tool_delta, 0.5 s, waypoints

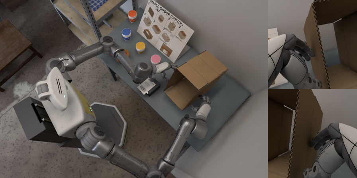R 312 1192 305, -15 80 58, 73 -30 61, 58, tips 12 13 134, 24 87 136, 7 88 135, -11 89 131. L 170 1175 477, 55 80 -25, -72 30 -62, 61, tips 12 -13 134, 24 -91 135, 7 -89 135, -11 -89 131. Base. Camera 1374, -7 95 32, 100 7 0

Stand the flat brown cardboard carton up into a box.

R537462461506499512501t500500500i504503500m500500500r500500500 L516529467485502502499t500500500i504503501m500500500r500499500 B500500500
